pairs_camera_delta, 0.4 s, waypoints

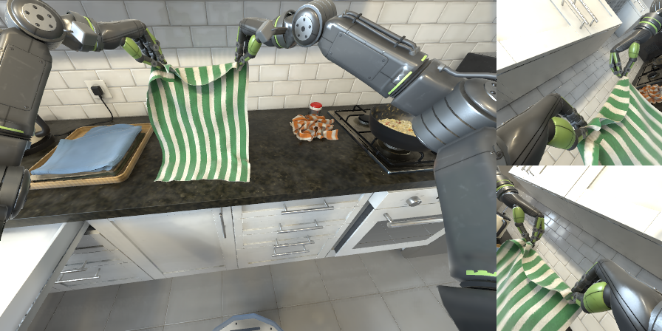R -23 -304 500, -42 26 87, -53 -85 0, 0, tips 16 40 124, 21 50 126, 4 52 126, -12 47 122, -27 49 109. L -245 -288 487, 35 24 90, -46 89 -6, 0, tips 16 -38 124, 21 -51 126, 6 -48 125, -13 -47 122, -28 -49 110. Base. Head -5 42. Camera 1357, 0 -74 -67

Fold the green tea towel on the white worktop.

R: position x=-2 y=+6 z=+34 rotation rx=+0.6 ry=+0.4 rz=+1.2 grip=+1 thumb thumb_x=+3 thumb_y=+34 thumb_z=-18 index index_x=-2 index_y=-21 index_z=-10 middle middle_x=+0 middle_y=-11 middle_z=-6 ring ring_x=+0 ring_y=+0 ring_z=+0 little little_x=-1 little_y=+1 little_z=+0 | L: position x=-1 y=+7 z=+37 rotation rx=+1.2 ry=+0.8 rz=+0.0 thumb thumb_x=+4 thumb_y=-35 thumb_z=-18 index index_x=-3 index_y=+23 index_z=-11 middle middle_x=-2 middle_y=+9 middle_z=-5 little little_x=+0 little_y=+0 little_z=+0 | base forward=+0 left=+0 turn_left=+0.0 | head pan=-0.2 tilt=+0.1
